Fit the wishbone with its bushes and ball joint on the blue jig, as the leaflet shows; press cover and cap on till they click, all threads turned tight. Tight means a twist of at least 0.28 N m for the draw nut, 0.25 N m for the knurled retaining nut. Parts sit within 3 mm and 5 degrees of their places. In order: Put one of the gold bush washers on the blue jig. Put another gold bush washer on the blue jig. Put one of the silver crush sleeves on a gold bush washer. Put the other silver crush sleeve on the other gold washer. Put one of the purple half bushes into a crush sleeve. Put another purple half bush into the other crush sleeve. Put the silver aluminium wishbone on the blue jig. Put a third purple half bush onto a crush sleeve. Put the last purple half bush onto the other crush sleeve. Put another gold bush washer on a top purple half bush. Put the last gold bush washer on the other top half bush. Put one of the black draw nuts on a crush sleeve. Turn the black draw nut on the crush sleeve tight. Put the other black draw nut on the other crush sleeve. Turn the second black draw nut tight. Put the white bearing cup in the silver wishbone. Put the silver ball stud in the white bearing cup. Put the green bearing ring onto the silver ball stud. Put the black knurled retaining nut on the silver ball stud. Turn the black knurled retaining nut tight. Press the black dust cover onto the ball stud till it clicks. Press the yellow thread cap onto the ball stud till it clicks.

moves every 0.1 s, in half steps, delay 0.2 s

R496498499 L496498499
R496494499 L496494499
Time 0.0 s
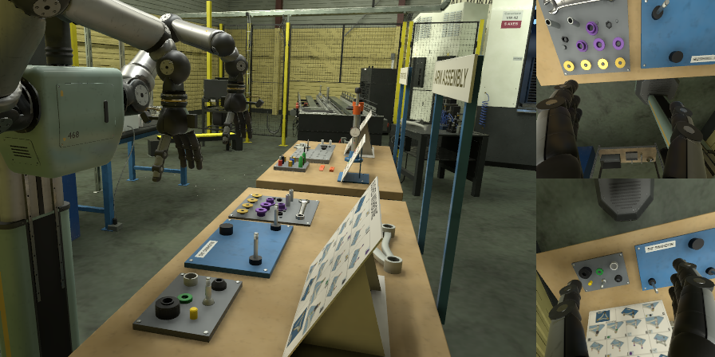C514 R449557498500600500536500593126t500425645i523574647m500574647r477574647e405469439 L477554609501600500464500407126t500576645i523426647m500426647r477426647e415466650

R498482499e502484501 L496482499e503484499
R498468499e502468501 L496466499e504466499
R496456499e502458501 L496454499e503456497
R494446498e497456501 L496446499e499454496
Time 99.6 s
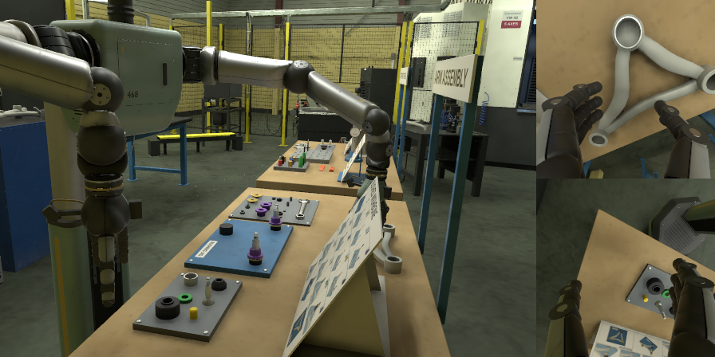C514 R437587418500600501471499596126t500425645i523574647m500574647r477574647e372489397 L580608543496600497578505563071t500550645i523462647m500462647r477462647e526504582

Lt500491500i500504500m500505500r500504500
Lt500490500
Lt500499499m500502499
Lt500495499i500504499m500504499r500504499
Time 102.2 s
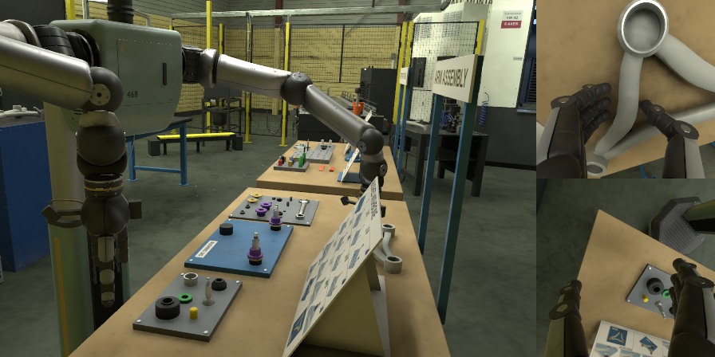C514 R436587418500600501471499596126t500425645i523574647m500574647r477574647e372489397 L577622542497600497576505565041t500530644i523471646m500471647r477471646e524513579

Lt500495500i500505500m500506500r500506500
Lt500492500i500509500m500509500r500509500
Lt500489500i500511500m500511500r500511500
Lt500489500i500511500m500512500
Li500511501m500505500r500499500
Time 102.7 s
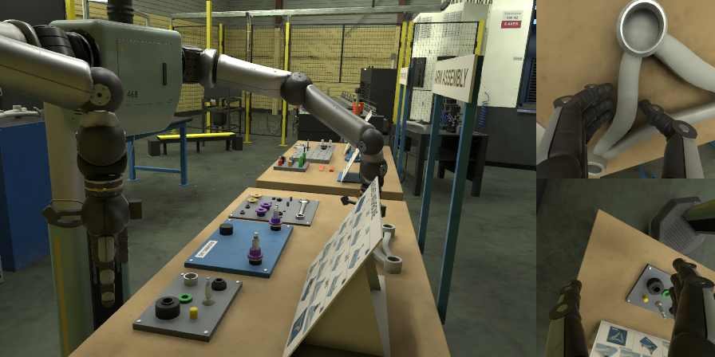C514 R436587418500600501471499596126t500425645i523574647m500574647r477574647e372488397 L577622542497600497576504565032t500527645i523477646m500478647r477476647e524512579

Lt500486495i500505498m500507497r500508497
Lt500468484i500513494m500516493r500518493
Lt500455470i500522487m500525487r500528488
Li500523488
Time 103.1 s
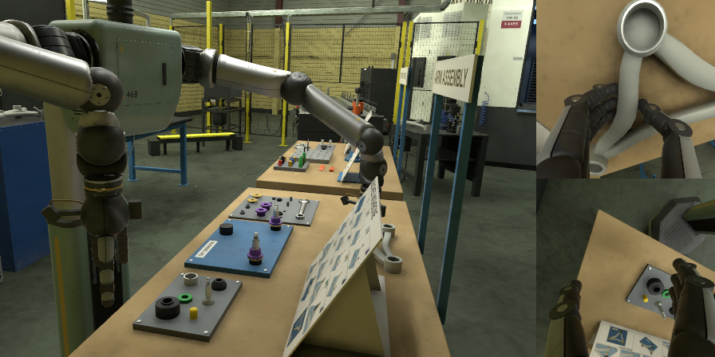C514 R436587418500600501471499596126t500425645i523574647m500574647r477574647e372489397 L577622542497600497576504565025t500524645i523482647m500482647r477478647e524512579

Lt500456471i500525488m500527487r500529488
Li500525489m500527488
hold
hold
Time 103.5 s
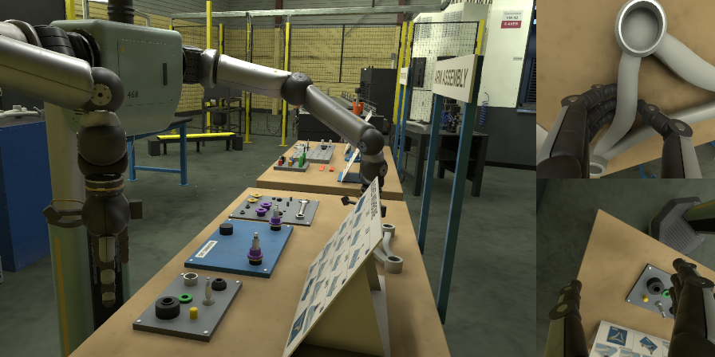C514 R437587418500600501471499596126t500425645i523574647m500574647r477574647e372489397 L578622542497600497576504565023t500522644i523482646m500482646r477478646e524512580

L492482499
L491458501
L499432508
L499418515
L496406518e505438532
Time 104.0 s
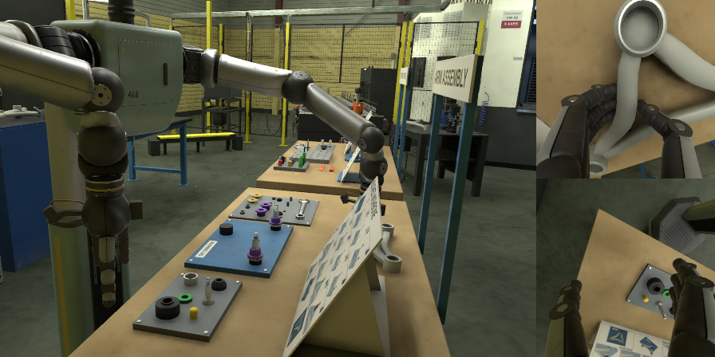C514 R437587418500600501471499596126t500425645i523574647m500574647r477574647e372489397 L577618542496600496576506565023t500522644i523482646m500482646r477478646e525508584

L494402521
L483408524
L465420526
L440442525
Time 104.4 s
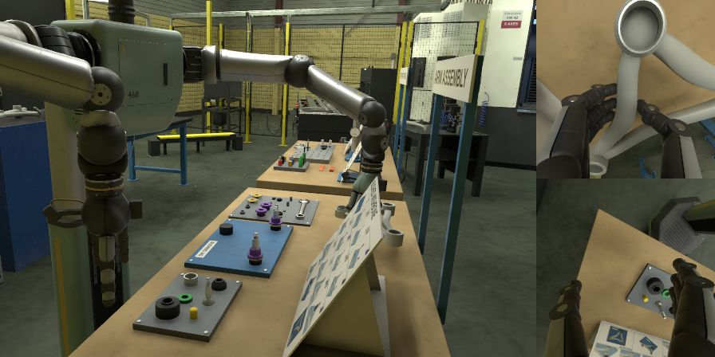C514 R437587418500600501471499596126t500425645i523574647m500574647r477574647e372489397 L576599546496600496576506564022t500522644i523482646m500482646r477478646e526495594

L418464526
L404482523
L401490519500500500500e482492562
L398494518e482498555
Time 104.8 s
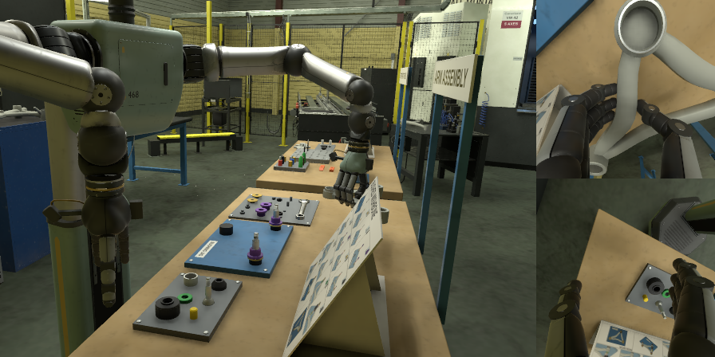C514 R437587418500600501471499596126t500425645i523574647m500574647r477574647e372489397 L563589551496600496576505564022t500522644i523482646m500482646r477478646e523490611

L399492514e483500547
L397492507e485498535
L398494499e491502520
L397494490e497502509
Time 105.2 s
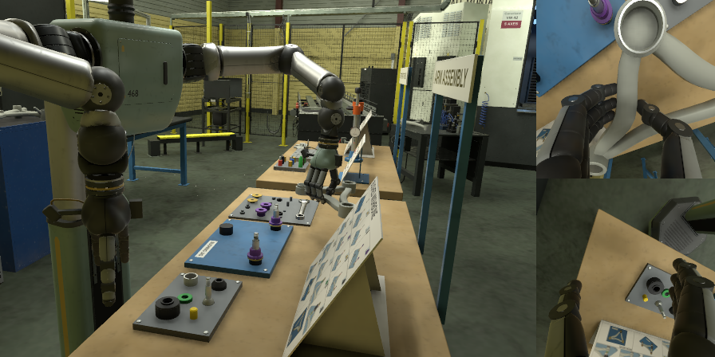C514 R437587418500600501471499596126t500425645i523574647m500574647r477574647e372488397 L541588555496600496576505565022t500522644i523482646m500482646r477478646e519490623

L397494484500502500500e501500496
L400494476e508500479
L407492470e515498465
L405492468501502498500
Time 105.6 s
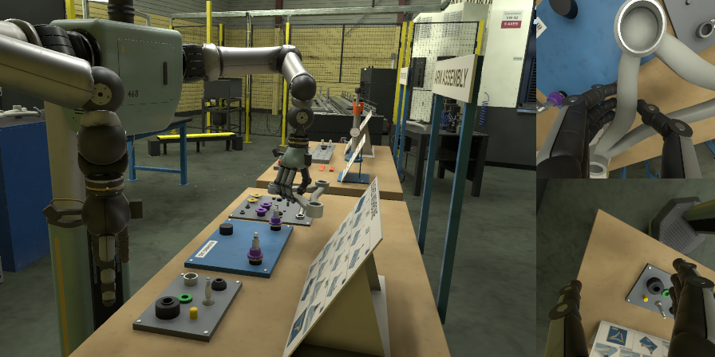C514 R437587418500600501471499596126t500425645i523574647m500574647r477574647e372489397 L519589553496600496577506564022t500522644i523482646m500482646r477478646e518491623

L405494468
L405496468
L410494467
L428494476501502498500
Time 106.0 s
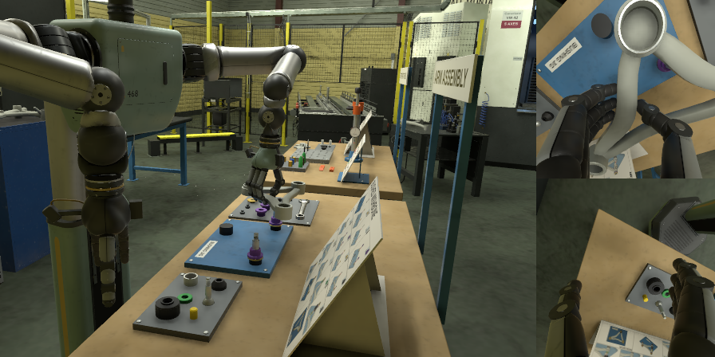C514 R437587418500600501471499596126t500425645i523574647m500574647r477574647e372488397 L499588546496600496577505563022t500522644i523482646m500482646r477478646e523491611

Re504498501 L452492485e510496442
L472494494e504492465
L487494500
hold
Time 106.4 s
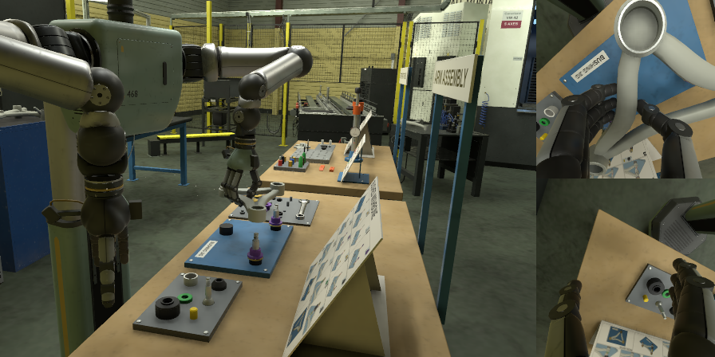C514 R437588418500600501471499596126t500425645i523574647m500574647r477574647e372488397 L485588540497600496578505563022t500522644i523482646m500482646r477478646e525491600

L499494502
hold
L497496501503500499500
hold
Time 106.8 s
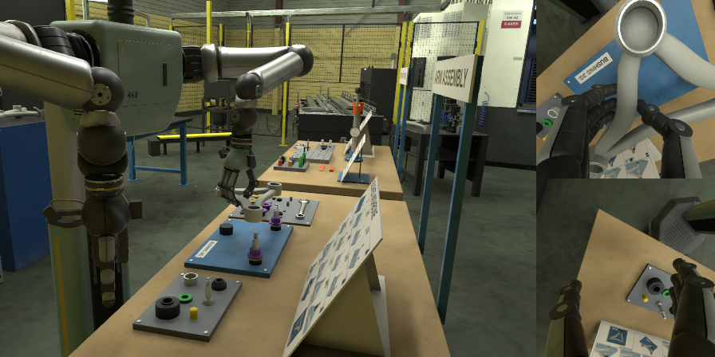C514 R437587418500600501471499596126t500425645i523574647m500574647r477574647e372488397 L485588540496600496578505563022t500522644i523482646m500482646r477478646e525491600

L499494502501500496500
hold
hold
hold
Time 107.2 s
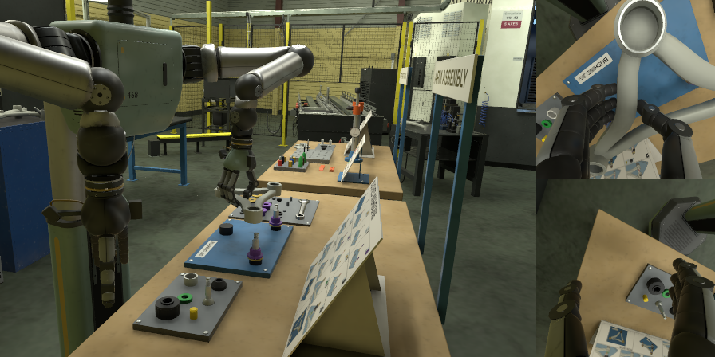C514 R437587418500600501471499596126t500425645i523574647m500574647r477574647e372488397 L484588540497600497578504563022t500522644i523482646m500482646r477478646e525491598

hold
hold
L499496502
hold
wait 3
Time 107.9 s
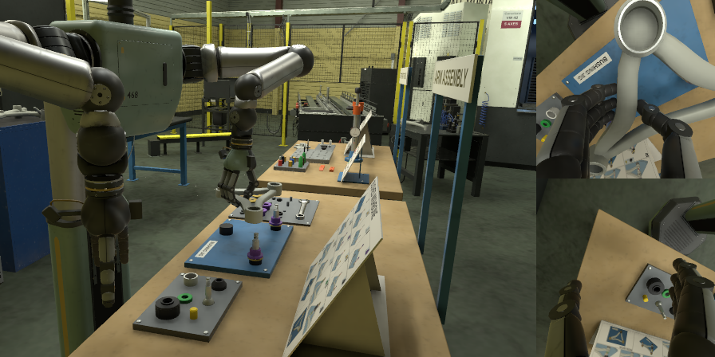C514 R437587418500600501471499596126t500425645i523574647m500574647r477574647e372488397 L485589540497600497578504563022t500522644i523482646m500482646r477478646e525491598

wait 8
L503504503
L507516505499502496500
L509524505
L507526505
L501528503t500457473i500526488
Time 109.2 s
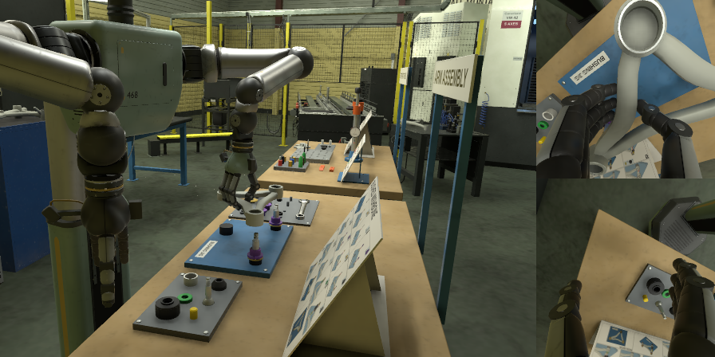C514 R437587418500600501471499596126t500425645i523574647m500574647r477574647e372488397 L486593540498600496578504562022t500522644i523482646m500482646r477478646e525494599

L499530502
L497532503
L497530503
L499526504
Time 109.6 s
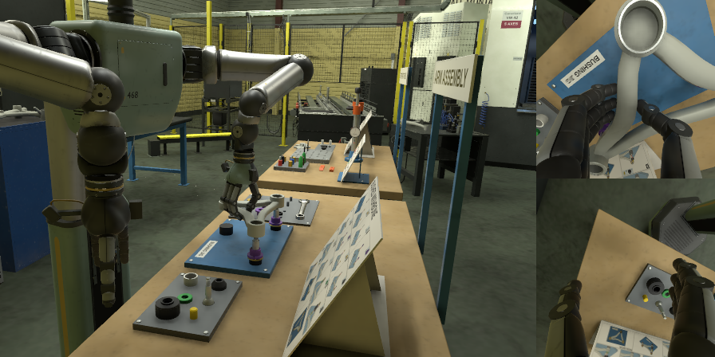C514 R437587418500600501471499596126t500425645i523574647m500574647r477574647e372488397 L487600541498600496578504562023t500522644i523482646m500482646r477478646e525500599

L499522502e502512494
L499514502e502504494
L499502502
L499496502
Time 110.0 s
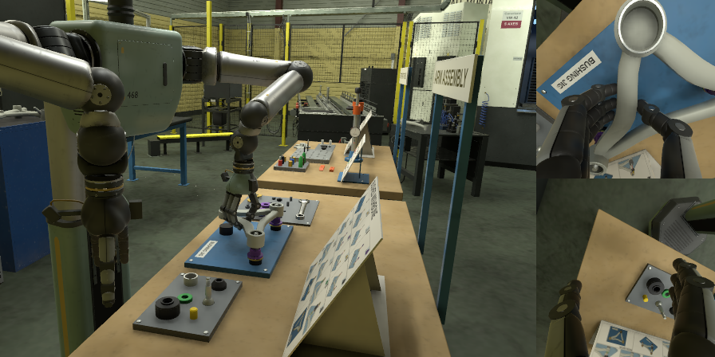C514 R437587418500600501471499596126t500425645i523574647m500574647r477574647e372488397 L487606541498600496578504562023t500522644i523482646m500482646r477479646e525504598

hold
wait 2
L497498501
L497504501
L499506504
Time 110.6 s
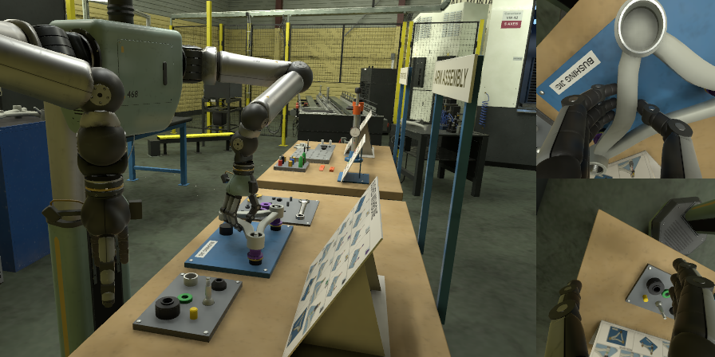C514 R437587418500600501471499596126t500425645i523574647m500574647r477574647e372488397 L487607541498600496578504562023t500522644i523482646m500482646r477479646e525504598

L499504504
L499504502
L499506502
L499506502
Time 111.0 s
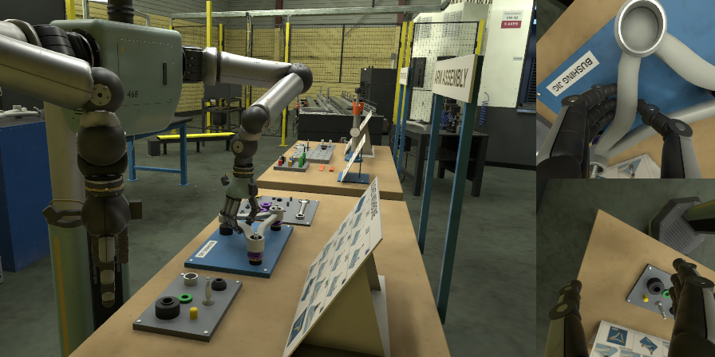C514 R437587418500600501471499596126t500425645i523574647m500574647r477574647e372488397 L487609541498600496578504562023t500522644i523482646m500482646r477479646e525506598

L497506501
L497504503
L499504504
hold
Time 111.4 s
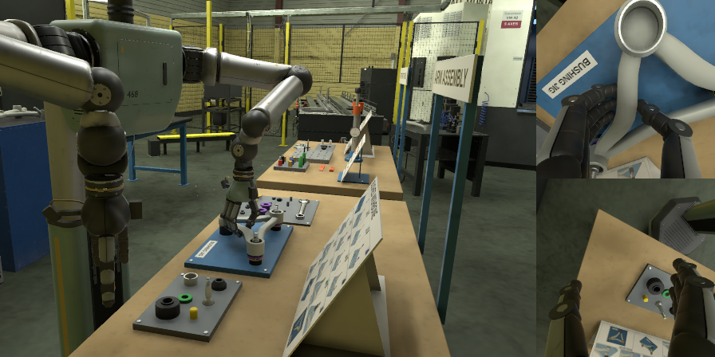C514 R437587418500600501471499596126t500425645i523574647m500574647r477574647e372488397 L487612540498600496578504562023t500522644i523482646m500482646r477478646e525508598

hold
L499500502501500498500
hold
L499494502
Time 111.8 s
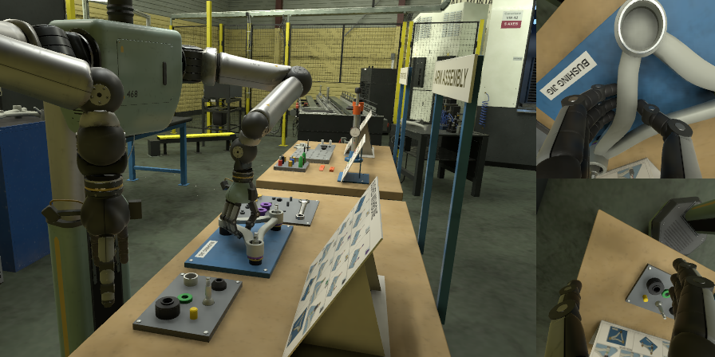C514 R436587418500600501471499596126t500425645i523574647m500574647r477574647e372488397 L486612541499600496578503562022t500522644i523482646m500482646r477478646e525508598

hold
hold
hold
L499500502500500500500t500462478i500522490m500524490r500524491
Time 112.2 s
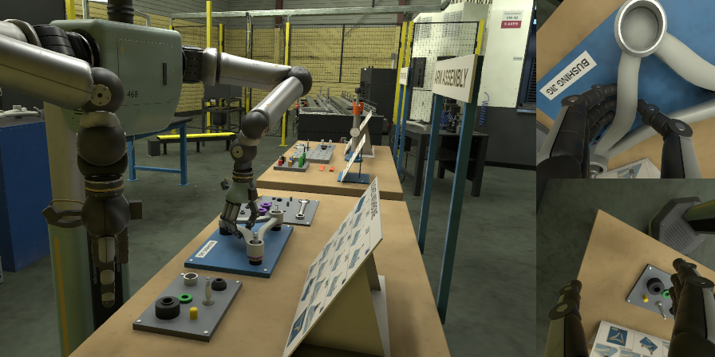C514 R437587418500600501471499596126t500425645i523574647m500574647r477574647e372488397 L487612540499600496578503562023t500522644i523482646m500482646r477479646e525508598

Lt500482494i500510497m500510497r500511498
Lt500501500i500500501m500500501r500500501
Li500499500m500499500r500499500
hold
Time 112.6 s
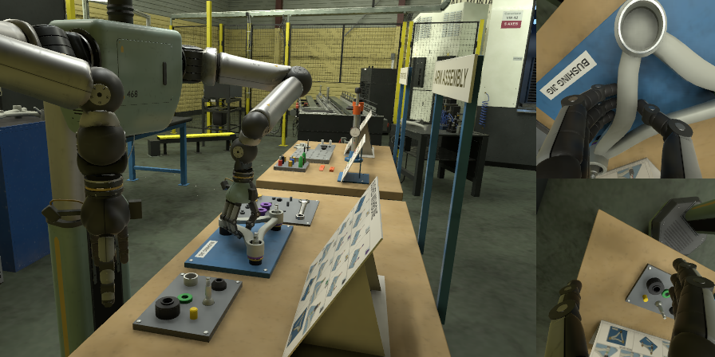C514 R436587418500600501471499596126t500425645i523574647m500574647r477574647e372488397 L487612540499600496578503562025t500524644i523481646m500481647r477478647e525508598

Lt500500499i500499499m500499499r500499499
Lt500501500i500498500m500498500r500498500
Lt500506500i500493500m500493500r500494500
Lt500508500i500491500m500491500
Lt500506501m500493500r500497500
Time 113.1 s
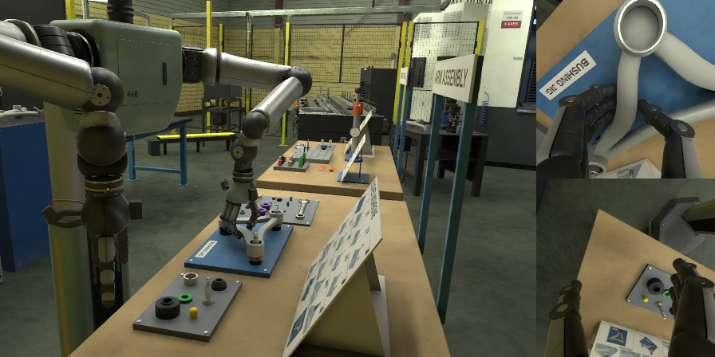C514 R437587418500600501471499596126t500425645i523574647m500574647r477574647e372488397 L487612540499600497578503562031t500526644i523478646m500478647r477474647e525508598

Lt500502501
hold
L497498503t500499500
L499482504
L503462503
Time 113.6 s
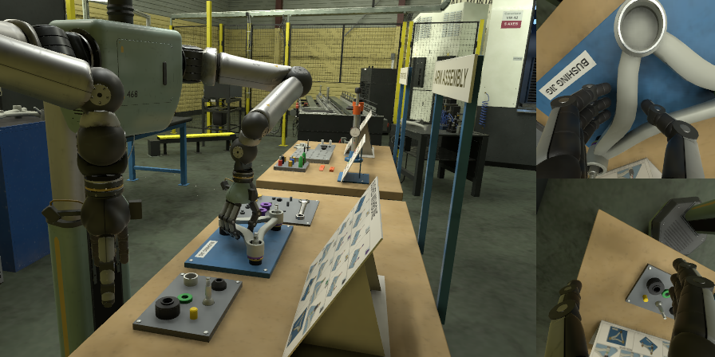C514 R437587418500600501471499596126t500425645i523574647m500574647r477574647e372488397 L487612540499600497578503562043t500531645i523471646m500471647r477471647e525508598

L517450511500506500500
L537448522500516500500
L557452536503524499500
L575458544503530499500
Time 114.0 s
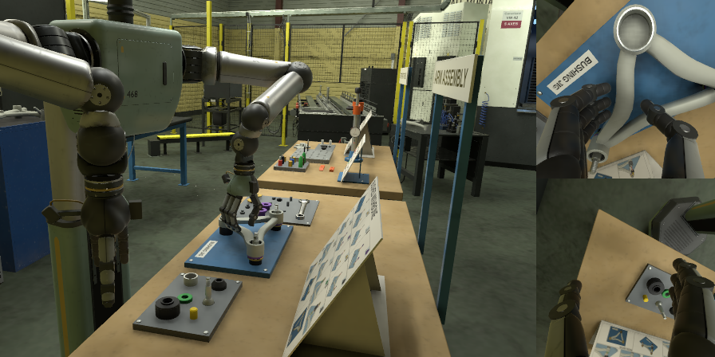C514 R436587418500600501471499596126t500425645i523574647m500574647r477574647e372488397 L489604542499600497580503560042t500531645i523471646m500471647r477471647e525501603

L580462548503532499500
L578464548503530499500e477464562
L565470538503524499500
L547476528503518499500
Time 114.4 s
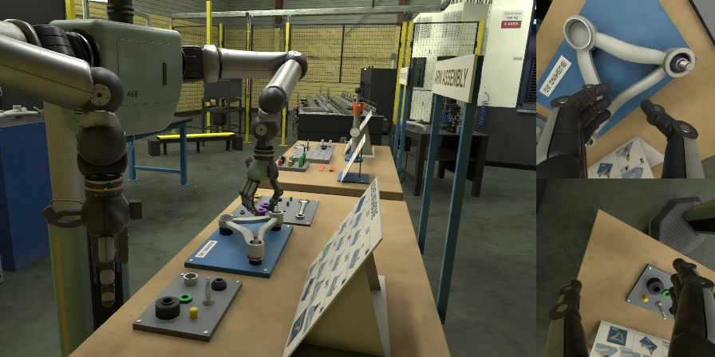C514 R437587418500600501471499596126t500425645i523574647m500574647r477574647e372488397 L506595551499600498591501541042t500531645i523471646m500471647r477471647e520493619

L524486515503510499500
hold
hold
L499500502500500500500
